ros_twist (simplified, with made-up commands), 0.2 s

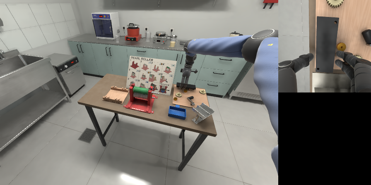R 1009 -377 53, 1 0 -100, -97 26 0, 69, tips 0 -46 176, 15 45 178, -15 45 178. Base. Head 2 39. Camera 144 -3 649, 77 3 -63, 4 -100 0

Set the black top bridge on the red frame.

twist: {linear: {x: -0.002, y: 0.001, z: -0.001}, angular: {x: 0.00, y: 0.00, z: 0.00}}
gripper: {position: 0.066}
thumb: {thumb_x: 0.000, thumb_y: 0.024, thumb_z: -0.003}
index: {index_x: 0.000, index_y: -0.021, index_z: -0.002}
middle: {middle_x: 0.000, middle_y: -0.017, middle_z: 0.001}
cmd_vel: {linear: {x: 0.000, y: 0.000}, angular: {z: 0.00}}
head: {pan: 0.00, tilt: 0.00}
